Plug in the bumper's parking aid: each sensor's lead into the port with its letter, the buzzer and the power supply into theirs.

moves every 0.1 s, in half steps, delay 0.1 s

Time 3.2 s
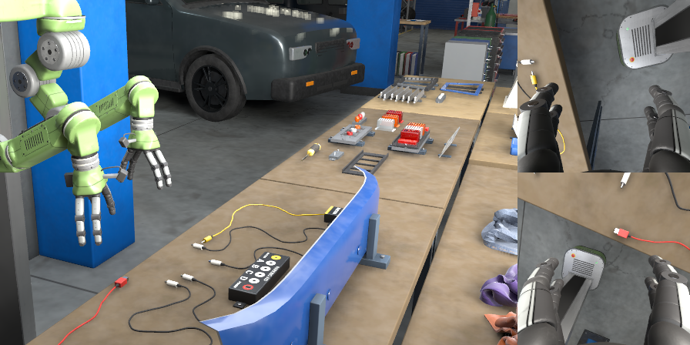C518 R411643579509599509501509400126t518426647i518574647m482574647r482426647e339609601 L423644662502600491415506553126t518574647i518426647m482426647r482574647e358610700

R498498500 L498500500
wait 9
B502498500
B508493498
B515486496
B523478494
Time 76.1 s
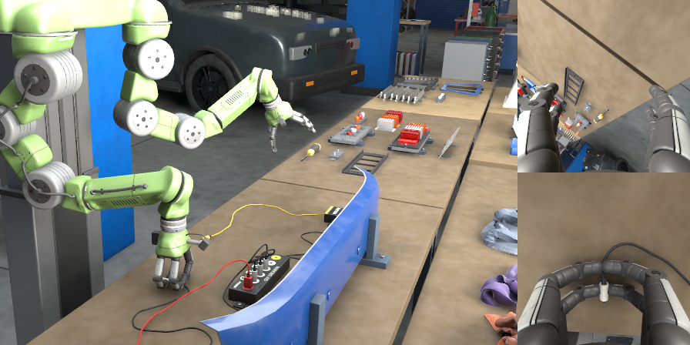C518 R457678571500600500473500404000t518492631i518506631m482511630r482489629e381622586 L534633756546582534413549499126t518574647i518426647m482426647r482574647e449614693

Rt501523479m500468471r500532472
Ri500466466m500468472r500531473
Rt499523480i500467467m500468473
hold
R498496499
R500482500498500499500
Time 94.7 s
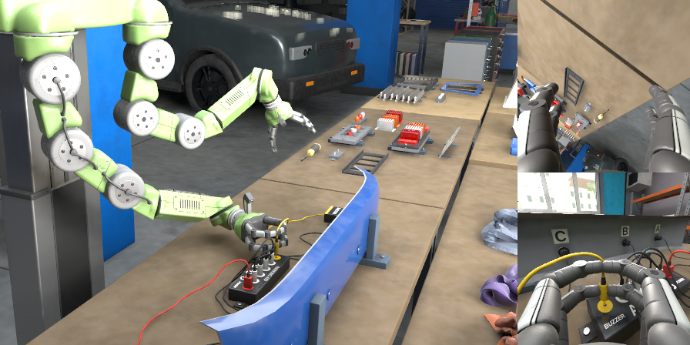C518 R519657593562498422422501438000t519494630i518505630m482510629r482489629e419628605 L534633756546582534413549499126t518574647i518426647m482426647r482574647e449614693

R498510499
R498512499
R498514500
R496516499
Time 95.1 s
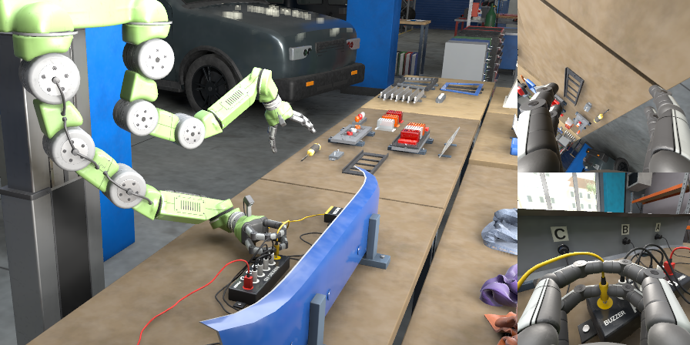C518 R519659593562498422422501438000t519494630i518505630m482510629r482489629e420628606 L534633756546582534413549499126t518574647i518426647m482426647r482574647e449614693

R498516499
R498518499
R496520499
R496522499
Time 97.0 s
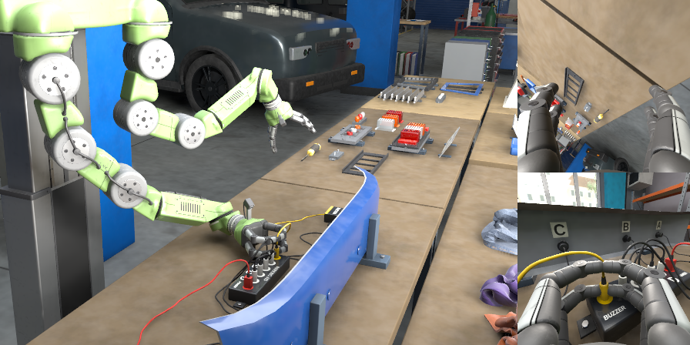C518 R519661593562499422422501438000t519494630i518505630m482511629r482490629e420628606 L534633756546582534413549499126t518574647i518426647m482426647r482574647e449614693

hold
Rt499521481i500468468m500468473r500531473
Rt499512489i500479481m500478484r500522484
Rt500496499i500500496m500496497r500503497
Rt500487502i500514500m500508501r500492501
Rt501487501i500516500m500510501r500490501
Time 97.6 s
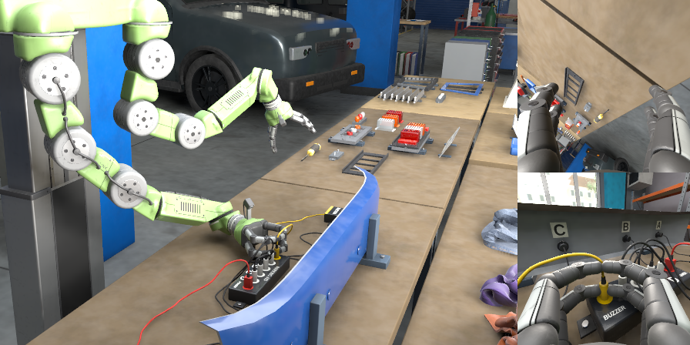C518 R519661593562499422422501438000t518491629i518506630m482512629r482488629e420628606 L534633756546582534413549499126t518574647i518426647m482426647r482574647e449614693

Rt500489502i500516502m500510502r500490502
Rt500496500i500507501m500505501r500495501
Rt499500500i500501501m500501501r500499501
Rt500501500m500499500r500501500
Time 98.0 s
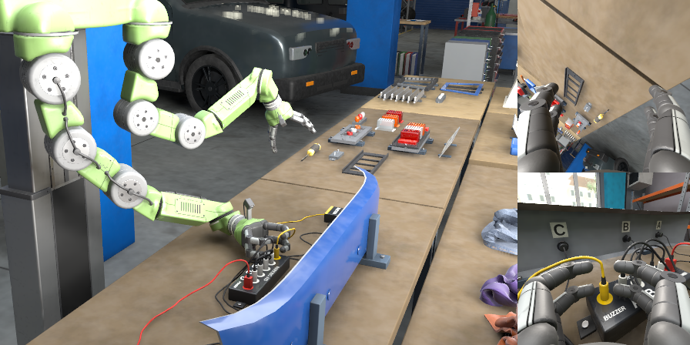C518 R519661593562499422422501438025t518480631i518520631m482521631r482479631e420628606 L534633756546582534413549499126t518574647i518426647m482426647r482574647e449614693

Ri500499500
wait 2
R485496514503500503500
R470494528508496508500
R457488534514488515500
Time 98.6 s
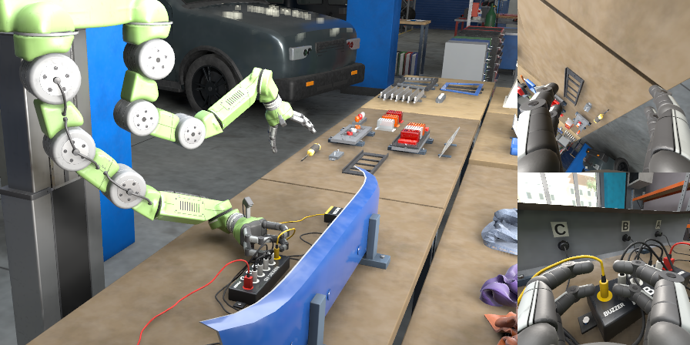C518 R517661595563501422422501437024t518480631i518520631m482520631r482480631e419628606 L534633756546582534413549499126t518574647i518426647m482426647r482574647e449614693

R452478531518482522500
R440464532522474530500
R432454534526470531500
R429446530526468531500
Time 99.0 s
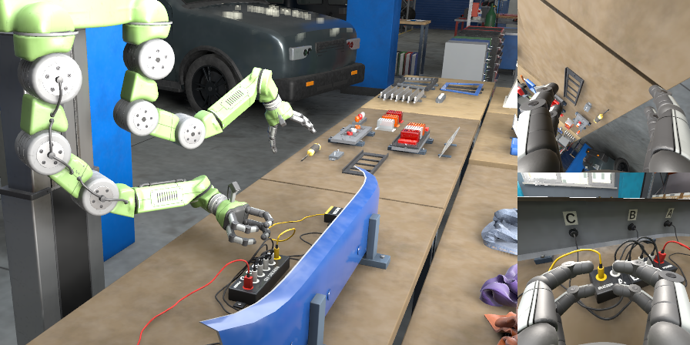C518 R506656603572524435433497426024t518480631i518520631m482520631r482480631e404630598 L534633756546582534413549499126t518574647i518426647m482426647r482574647e449614693

R434444523523470527500
R442450517518476522500
R455462511515484517500
R477478506509492510500
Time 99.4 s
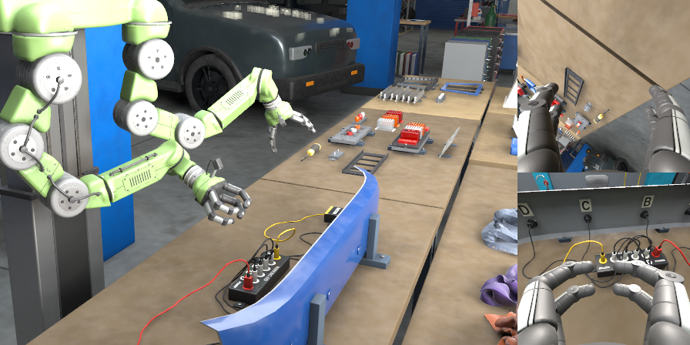C518 R493646608576547456450499413024t518480631i518520631m482520631r482480631e389627587 L534633756546582534413549499126t518574647i518426647m482426647r482574647e449614693

R492492500
hold
hold
hold
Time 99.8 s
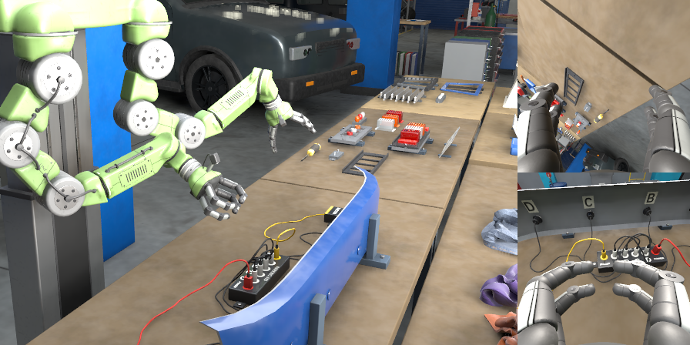C518 R492644609576550459452500412024t518480631i518520631m482520631r482480631e387626585 L534633756546582534413549499126t518574647i518426647m482426647r482574647e449614693

hold
R498500499
hold
hold
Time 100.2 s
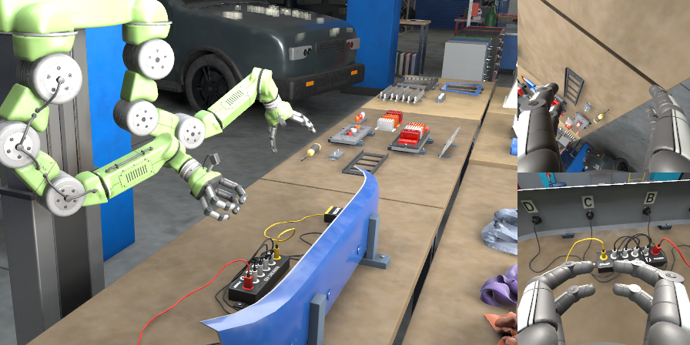C518 R492644609576550458452500412024t518480631i518520631m482520631r482480631e387626585 L534633756546582534413549499126t518574647i518426647m482426647r482574647e449614693

hold
hold
hold
hold
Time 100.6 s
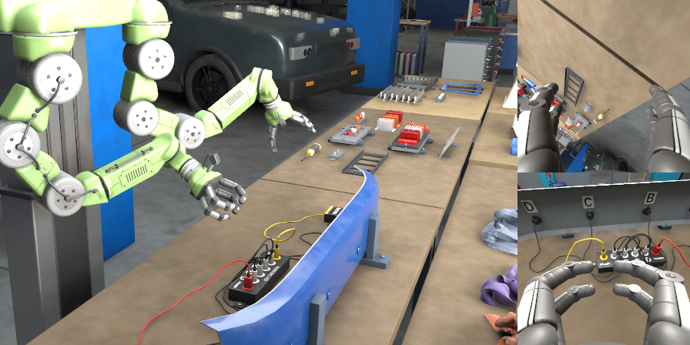C518 R492644609576550458452500412024t518480631i518520631m482520631r482480631e387626585 L534633756546582534413549499126t518574647i518426647m482426647r482574647e449614693

done
